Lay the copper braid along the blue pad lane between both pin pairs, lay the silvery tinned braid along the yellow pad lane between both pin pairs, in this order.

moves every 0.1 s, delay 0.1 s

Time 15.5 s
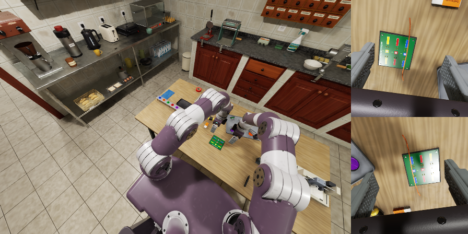C554 R603692341500600500440500420094e584586294 L577691363500600500561500579094e537587330

R502527500500499500500 L499527501
R503534501 L498534501500499500500
R502535500501498499500 L498535500501498500500
R502531500 L498530500
R501522499 L499521500
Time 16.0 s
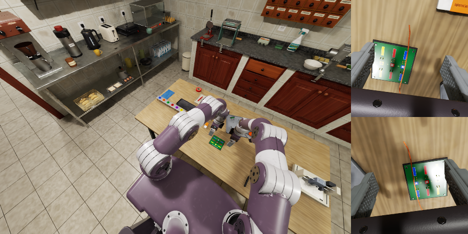C554 R604708341500600500442500419094e585599296 L576707364499600500559501581094e538599332

R501513499 L499513499500500499500
R500505499 L499506499
R499501499500500500500
hold
hold
R500505500500500500479 L500505499500500500479
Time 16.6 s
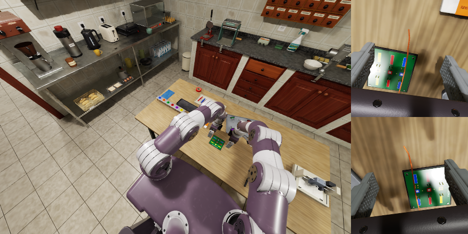C554 R605714341500600500442500419094e586605297 L576712364500600500559500581094e539605333

R499511500500500500460 L500511499500500500460
R498515499500500500471 L499514498500499500460
R498515500501500500469 L500514498501499500460
R498516499 L500516498
R499516499500500500492 L500517498500501500460
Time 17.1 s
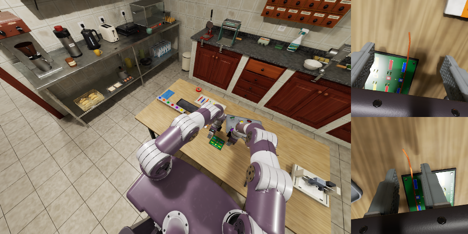C554 R604720341500600500442500419022e586612297 L577719364499600500558500581070e539612332

R499516499 L500516499500501499460
R499515499 L499514500
R499510499 L499510500
R499504499 L499505499
R499501499
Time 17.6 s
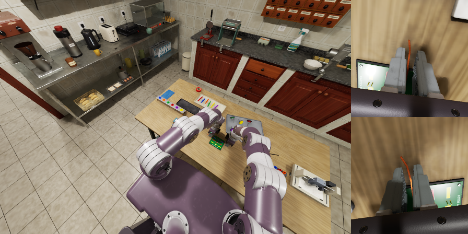C554 R604728341499600499442499419014e586619297 L577726364500600500559500581015e539619332

hold
hold
R500498500501500500486 L500499499500499500485
hold
hold
